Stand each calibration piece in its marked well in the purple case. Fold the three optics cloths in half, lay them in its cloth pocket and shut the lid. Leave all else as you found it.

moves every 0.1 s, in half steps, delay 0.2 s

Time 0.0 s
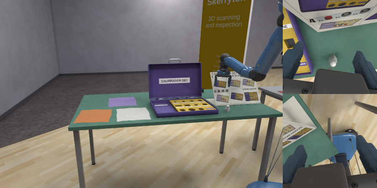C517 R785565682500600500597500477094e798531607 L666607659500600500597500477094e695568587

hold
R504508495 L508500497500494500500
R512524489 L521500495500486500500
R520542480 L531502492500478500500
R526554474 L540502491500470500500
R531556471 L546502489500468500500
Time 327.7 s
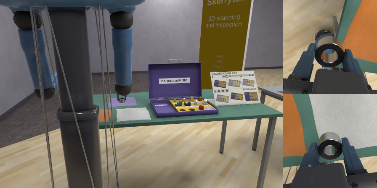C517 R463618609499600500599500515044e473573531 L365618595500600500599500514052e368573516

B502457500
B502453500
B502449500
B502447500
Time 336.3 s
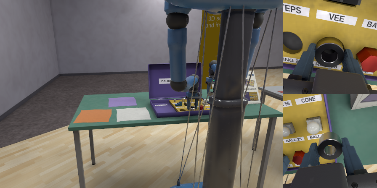C517 R640618644499600500599501515044e652573565 L596641617500600500599500513052e555573548

L499506498500498500500
hold
L500498500500500500500
hold
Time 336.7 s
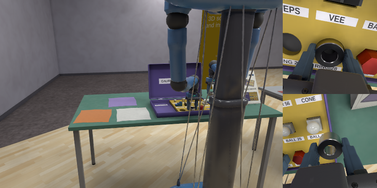C517 R640618643499600500599501515044e652573565 L596642617500600501599500514052e555573549

hold
L499498498
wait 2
L500500497500500500510
L500500497500500500509
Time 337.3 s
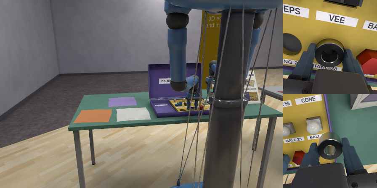C517 R640618643499600500599501515044e652573565 L596642617500600501599500513052e555573549

hold
hold
hold
hold
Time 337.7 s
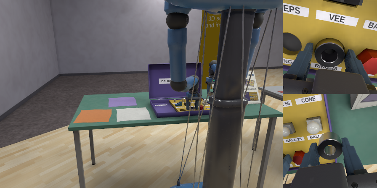C517 R640618643499600500599501515044e652573565 L596642617500600501599500513061e555573549

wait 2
L500474500
L497450500
L489438498
L474438494497500500497
L447456491497500500497
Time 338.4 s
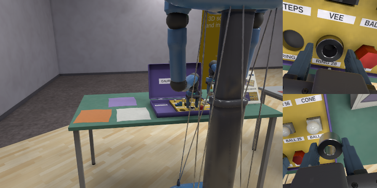C517 R640618644499600500599501515044e652573565 L596636617500600501599500513061e555573548

R496498498 L424478486
R480498490 L411488482
R462500481 L410490483501500502496
R444502473 L408490482
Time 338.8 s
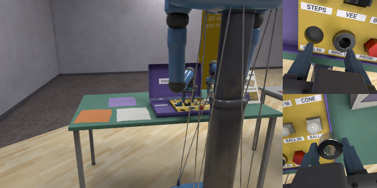C517 R640619643499600500599501515044e652573565 L585627615501600500599499513060e551574543

R434502469 L408490482
R430504467500502500500 L410490483
R428504465 L410490483498500501497
R428504465 L410490483
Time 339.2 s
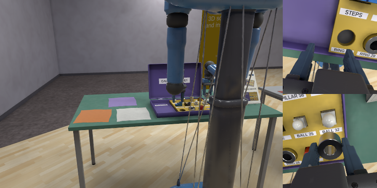C517 R628619638500600500599500515044e651574562 L564624612501600500599499513056e547574534

R428504465 L410490483
R428504465 L410492483
R428504468 L411490485501500502500
R428504468 L415490484
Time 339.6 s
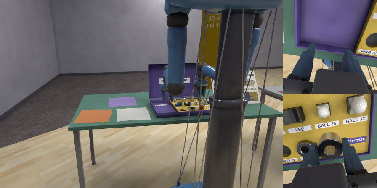C517 R612621631500600500599500515044e649574560 L544622608501600499599499513053e548574529

R427504466498502501500 L422492487500500503497
R428502465 L437494491
R430504467 L454494494
R435510470 L475496496
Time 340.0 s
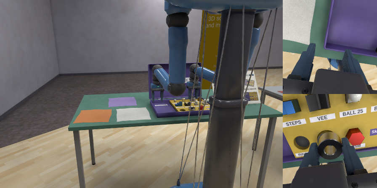C517 R596622623500600500599500514044e646574562 L526620605501600500599499513053e549574530

R444516473
R456516480
R468514486
R483506493
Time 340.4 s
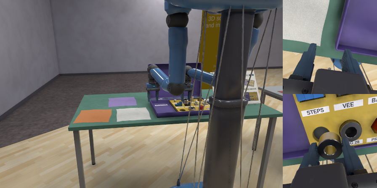C517 R581625617500600500599500514044e641573564 L520619604500600500599500513050e549574531

hold
hold
R503498500
hold
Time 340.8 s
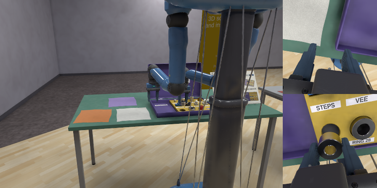C517 R577627615500600500599500514044e639572564 L520619604500600500599500513050e549574531

hold
R500516500502500499500
R502532499
R503536498
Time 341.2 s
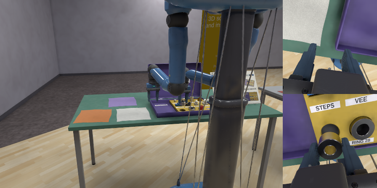C517 R577627615500600500599500514044e639572564 L520619604500600500599500513050e549574531

R503534500500502500500
R503520500
R500504500
hold
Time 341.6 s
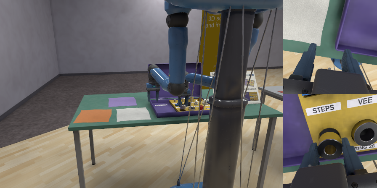C517 R577635615501600500599499513044e639572564 L520619604500600500599500513050e549574531

hold
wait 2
R500498500
R500502500
R500506500
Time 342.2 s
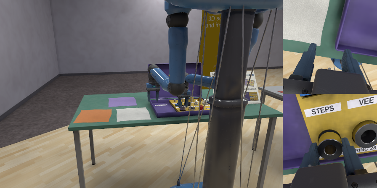C517 R577636615500600500599500513044e639572564 L520619604500600500599500513050e549574531

R500506500
R499506498
R499506498
R500506500
